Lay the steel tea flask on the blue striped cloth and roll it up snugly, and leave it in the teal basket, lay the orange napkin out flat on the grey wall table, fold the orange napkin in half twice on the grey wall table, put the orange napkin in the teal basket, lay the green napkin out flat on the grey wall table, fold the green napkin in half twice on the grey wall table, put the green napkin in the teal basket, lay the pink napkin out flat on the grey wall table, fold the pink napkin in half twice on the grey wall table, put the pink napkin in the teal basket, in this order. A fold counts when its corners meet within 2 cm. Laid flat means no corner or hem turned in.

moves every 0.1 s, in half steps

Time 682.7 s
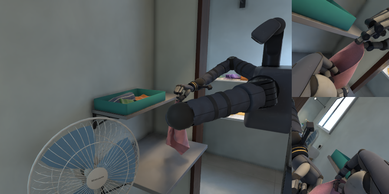C512 R547567552447574459441433455000t515538623i517552625m507544567r490541559l478541554e649518620 L552590544567538564569500428004t515466624i516437625m507457573r490460565l478461559e530551420

Lt500491498i501509498m500500497r500500497
Lt500502501i500499501m500500502r500500501l500500501
Lt499503501m500500503
Lt500499500i500501500m500500501r500500501l500500501
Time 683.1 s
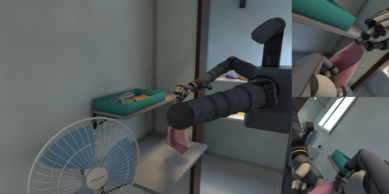C512 R547567552447574459441433455000t515538623i517552625m507544567r490541559l478541554e649518620 L552590544567538564569500428001t515464623i516439625m507457574r490460565l478461559e530551420

Lt501491498i501508498m500500497r500500497l501500497
Lt501492498i501507498l501499497
Lt499507502i499496502m499500502r500500502l500500502
Lt499509502m500500502r500500502l500500502
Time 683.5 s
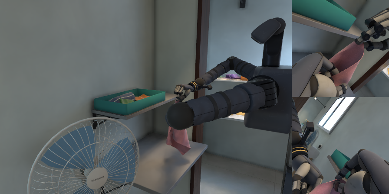C512 R547567552447574459441433455000t515538623i517552625m507544567r490541559l478541554e649518620 L552590545567538564569500428000t515462623i516442625m506457573r490460564l479461558e530551420

Lt499509502i499495502m500500502r500500502
Lt500503500i500499500m500500501r500500501l500500501
hold
hold
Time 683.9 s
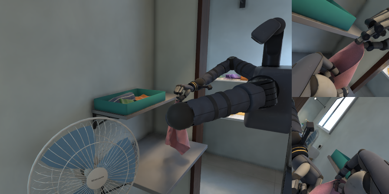C512 R547567552447574459441433455000t515538623i517552625m507544567r490541559l478541554e649518620 L552590545567538564569500428004t515467624i516440625m506457574r490460566l478461559e530551420

hold
hold
hold
hold
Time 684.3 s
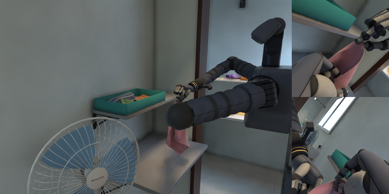C512 R547567552447574459441433455000t515538623i517552625m507544567r490541559l478541554e649518620 L552590545567538564569500428004t515467624i516440625m506457574r490460566l478461560e530551420

hold
hold
hold
hold
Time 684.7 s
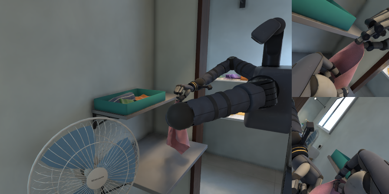C512 R547567552447574459441433455000t515538623i517552625m507544567r490541559l478541554e649518620 L552590545567538564569500428004t515467624i516440625m506457574r490460566l478461560e530551420

hold
hold
hold
hold
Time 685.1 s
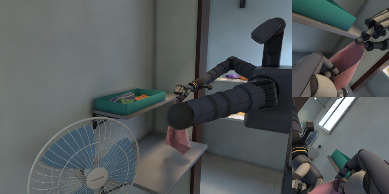C512 R547567552447574459441433455000t515538623i517552625m507544567r490541559l478541554e649518620 L552590545567538564569500428004t515467624i516440625m506457574r490460566l478461560e530551420

hold
hold
hold
hold
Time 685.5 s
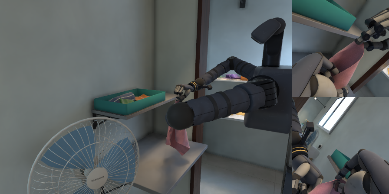C512 R547567552447574459441433455000t515538623i517552625m507544567r490541559l478541554e649518620 L552590545567538564569500428004t515467624i516440625m506457574r490460566l478461560e530551420

hold
hold
hold
hold
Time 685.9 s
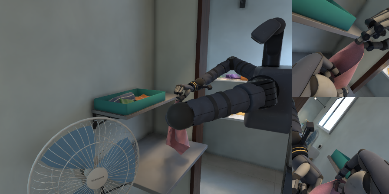C512 R547567552447574459441433455000t515538623i517552625m507544567r490541559l478541554e649518620 L552590545567538564569500428004t515467624i516440625m506457574r490460566l478461560e530551420

hold
hold
hold
hold
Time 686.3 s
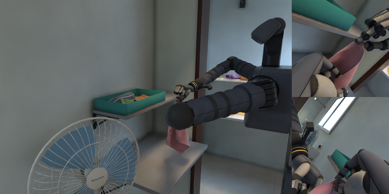C512 R547567552447574459441433455000t515538623i517552625m507544567r490541559l478541554e649518620 L552590545567538564569500428004t515467624i516440625m506457574r490460566l478461560e530551420

hold
hold
hold
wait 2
L501504498
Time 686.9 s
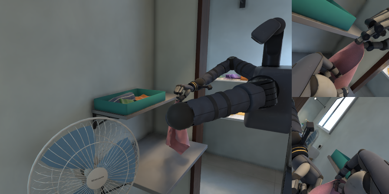C512 R547567552447574459441433455000t515538623i517552625m507544567r490541559l478541554e649518620 L552590545567538564569500428004t515467624i516440625m506457574r490460566l478461560e530551420

L501510496i500501500
L501514496501498498500t501496499i501505499m500500499r500500499l501500499
L504516495t500499500i500501500m500499500r500500501l501500500
L505518493t500497499i500503499r500500499
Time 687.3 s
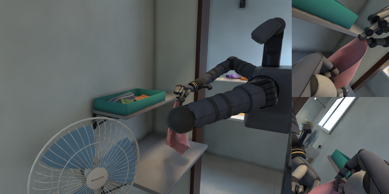C512 R547567552447574459441433455000t515538623i517552625m507544567r490541559l478541554e649518620 L553593544567537565570500428001t515465624i516443625m506457574r490460566l479461559e531554419

L505518493t500502501i499498501m500500501r500500501
L502518494t500501501
L502518494t500501501
L502520494
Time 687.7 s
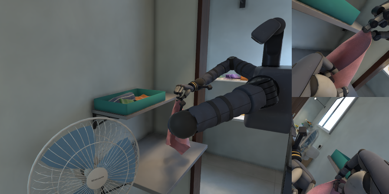C512 R547567552447574459441433455000t515538623i517552625m507544567r490541559l478541554e649518620 L553597542567537565570500428003t515466624i516441626m506457575r490460566l479461560e532558418

L500518494
L500518494
L500518494
L500518494
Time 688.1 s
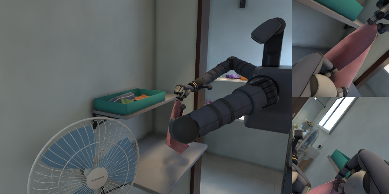C512 R547567552447574459441433455000t515538623i517552625m507544567r490541559l478541554e649518620 L553601541567537565570500428003t515466624i516441626m506457575r490460566l479461560e534562416

L501518492
L500518494
L500518494
L500518494
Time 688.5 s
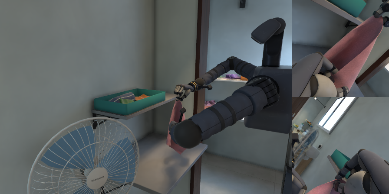C512 R547567552447574459441433455000t515538623i517552625m507544567r490541559l478541554e649518620 L554605540567537565570500428003t515466624i516441626m506457575r490460566l479461560e536565415

L498518493
L498520493
L498518493
L500518494
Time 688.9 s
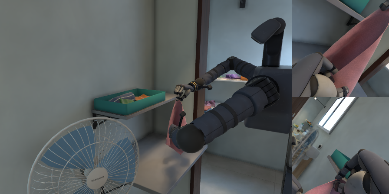C512 R547567552447574459441433455000t515538623i517552625m507544567r490541559l478541554e649518620 L553609538567537565570500428003t515466624i516441626m506457575r490460566l479461560e538569414

L498518493
L498518493
L498518495
L500514496
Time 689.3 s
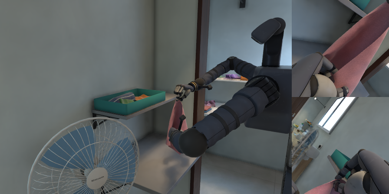C512 R547567552447574459441433455000t515538623i517552625m507544567r490541559l478541554e649518620 L553614537567537565570500428003t515466624i516441626m506457575r490460566l479461560e540572413

L500510496
hold
hold
hold
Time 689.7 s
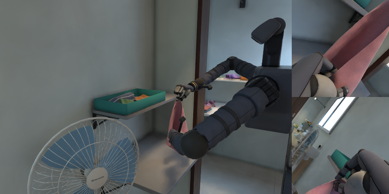C512 R547567552447574459441433455000t515538623i517552625m507544567r490541559l478541554e649518620 L553615536567537565570500428003t515466624i516441626m506457575r490460566l479461560e540573412

hold
hold
hold
hold
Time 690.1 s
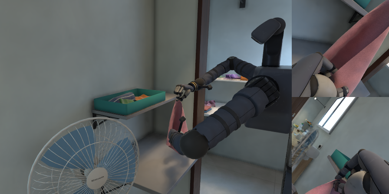C512 R547567552447574459441433455000t515538623i517552625m507544567r490541559l478541554e649518620 L553615536567537565570500428003t515466624i516441626m506457575r490460566l479461560e540573412

hold
hold
hold
hold
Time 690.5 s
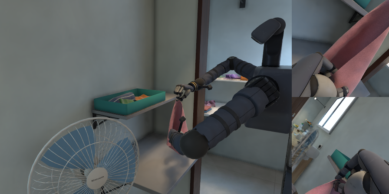C512 R547567552447574459441433455000t515538623i517552625m507544567r490541559l478541554e649518620 L553615536567537565570500428003t515466624i516441626m506457575r490460566l479461560e540573412

hold
L498502499
L497506497
L498510495
L496512494
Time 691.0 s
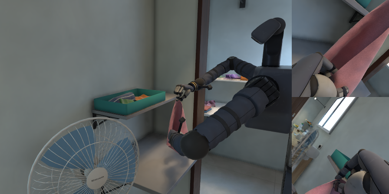C512 R547567552447574459441433455000t515538623i517552625m507544567r490541559l478541554e649518620 L552616536567537565570500428003t515466624i516441626m506457575r490460566l479461560e541574412

L494512493
L494512493
L495514492497500501500
L495512492
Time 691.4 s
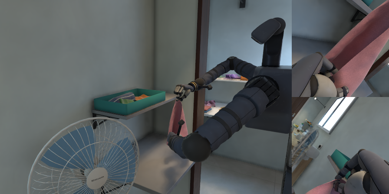C512 R547567552447574459441433455000t515538623i517552625m507544567r490541559l478541554e649518620 L551619534567538564570500428003t515466624i516441626m506457575r490460566l479461560e542575411

L496510494
L497508497
hold
hold
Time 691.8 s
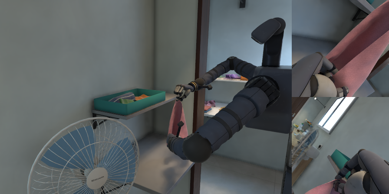C512 R547567552447574459441433455000t515538623i517552625m507544567r490541559l478541554e649518620 L550621533566538564570500428003t515466624i516441626m506457575r490460566l479461560e542575411

hold
hold
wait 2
L499500497t500497499i501505499
L497500497t501492498i502509497m500500498r500500498l500500499
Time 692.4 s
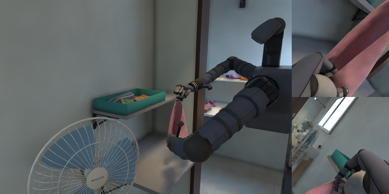C512 R547567552447574459441433455000t515538623i517552625m507544567r490541559l478541554e649518620 L550621533566538564570500428002t515466624i516442626m506457575r490460566l479461560e542575411

L497500497t501489497i502512496m500500497r500500497l500500497
L497500497t501490497m500500497r500500497
L499500497m500500497r500500497l501500497
Li501507497m500500497r500500497
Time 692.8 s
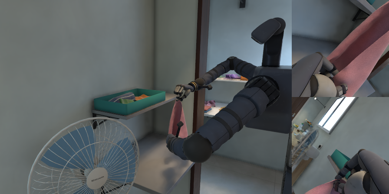C512 R547567552447574459441433455000t515538623i517552625m507544567r490541559l478541554e649518620 L549621532566538564570500428000t515461623i517447624m506456571r490460563l479461557e543575410

Lm500500497r500500497l501499498
Lm500500497r500500497l500500498
Lm500500497r500500497l500500498
Lm500500497l500500498
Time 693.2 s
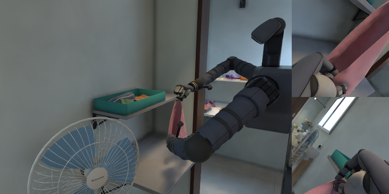C512 R547567552447574459441433455000t515538623i517552625m507544567r490541559l478541554e649518620 L549621532566538564570500428000t515460623i517448624m506456567r491460559l479460554e543575410

Lm500500497r500499498l500499498
Lm500500497
Lm500499498r499499499l500499499
Lm500499498r499499499l500499499
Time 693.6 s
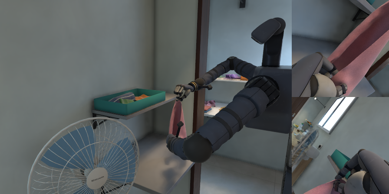C512 R547567552447574459441433455000t515538623i517552625m507544567r490541559l478541554e649518620 L549621532566538564570500428000t515460623i517448624m506456564r490459557l479459552e543575410

hold
Lr500499499l500499499
Lr500498499
hold
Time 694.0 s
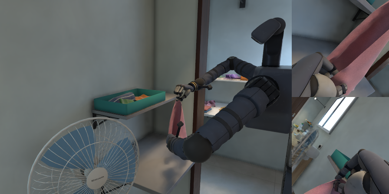C512 R547567552447574459441433455000t515538623i517552625m507544567r490541559l478541554e649518620 L549621532566538564570500428000t515460623i517448624m507455563r490458556l478458551e543575410

hold
hold
hold
hold
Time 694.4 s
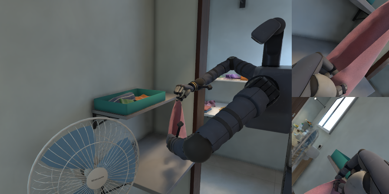C512 R547567552447574459441433455000t515538623i517552625m507544567r490541559l478541554e649518620 L549621532566538564570500428000t515460623i517448624m507455563r490457556l478458551e543575410

hold
hold
hold
hold
hold
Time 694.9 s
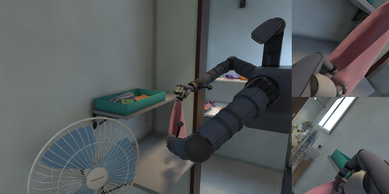C512 R547567552447574459441433455000t515538623i517552625m507544567r490541559l478541554e649518620 L549621532566538564570500428000t515460623i517448624m507455563r490457556l478458551e543575410

hold
hold
hold
hold
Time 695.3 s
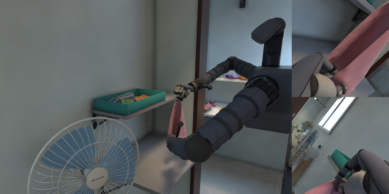C512 R547567552447574459441433455000t515538623i517552625m507544567r490541559l478541554e649518620 L549621532566538564570500428000t515460623i517448624m507455563r490457556l478458551e543575410

R502500501500502496500 L498496493500494500500
R504500501498506493500 L496490488497488501500
R506498500496510488500 L496484481497484501500
R509500499496510483500 L496480477497480501500
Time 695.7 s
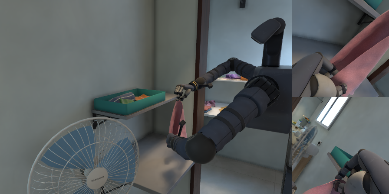C512 R548567553450577461434437460000t515538623i517552625m507544567r490541559l478541554e651520621 L548618529560539570576499436000t515460623i517448624m507455563r490457556l478458551e544574406

R511500500496510483500e524568516 L497480475495478502500
R513500501496512483500 L499480476495478502500
R514502508496514483500 L501480477496478500500
R513500505496512483500 L500478478496480500500
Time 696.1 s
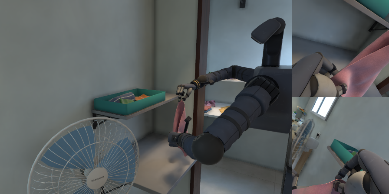C512 R551568553457582462423445468000t515538623i517552625m507544567r490541559l478541554e655532624 L547614524546543577586498450000t515460623i517448623m507455563r490457556l478458551e547571399

R514500501496512483500 L499478476493484502500
R517500500496512483500 L498476478490490503500
R519502501496512481500 L500474478489492502500
R522504500495512481500 L502474479487494501500
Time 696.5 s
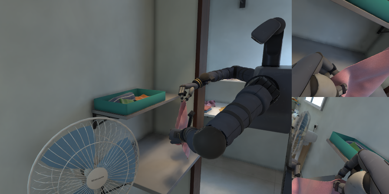C512 R555568554466586463413456478000t515539623i517552625m507544567r490541559l478541554e657533624 L547608519539550578590495457000t515460623i517448623m507455563r490457556l478458551e547564395

R526504499495512481500 L504474480487496501500
R526506499496512481500 L504476480487496501500
R527506498496512481500 L505478481487494501500
R527506498495512481500 L507478481487496501500
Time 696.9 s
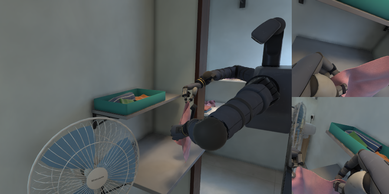C512 R561570553475589463406468488000t515539623i517552625m507544567r490541559l478541554e660532624 L548604515536558574592492462000t515460623i517448623m507455563r490457556l478458551e546556393

R527508498494512483500 L507482483485500501500
R527510498496512483500 L508484486484504498500
R527514498496512481500 L510486487484508498500
R528518494496512481500 L510488487483510500500
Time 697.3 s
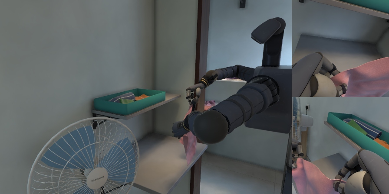C512 R568572553483591461402481498000t515539623i517552625m507544567r490541559l478541554e662532624 L550600511539566564591486460000t515460623i517448624m507455563r490457556l478458551e546550391

R528522494496512481500 L510486487483512500500
R528524494495512481500 L510488487482512497500
R528526494495514481500 L511490487482510497500
R528530494496512481500 L513492490484510498500e491480507
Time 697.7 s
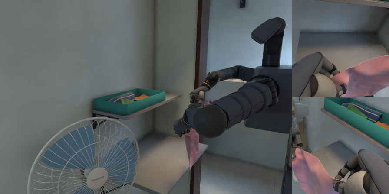C512 R574578551492591459400495509000t515539623i517552625m507544567r490541559l478541554e662533624 L552598507544573552587479455000t515460623i517448624m507455563r490457556l478458551e545546392

R526530493496512481500 L513494490483512500500
R526530493495512481500e493500497 L513496490483512500500
R524532492496512481500e495500502 L513500490483510500500
R524534492496510483500e496506500 L512502492484510502500
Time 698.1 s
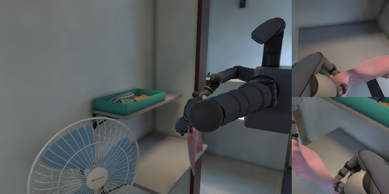C512 R580585550501590457402510518000t515539623i517552625m507544567r490541559l478541554e661533624 L555598505548579538583474451000t515460623i517448624m507455563r490457556l478458551e543543394

R526534493497510486500 L512504492486510503500
R524536494497510486500 L514504492488510504500
R522536493497508486500 L511504494488510504500
R520538493497508486500 L508508495487510501500
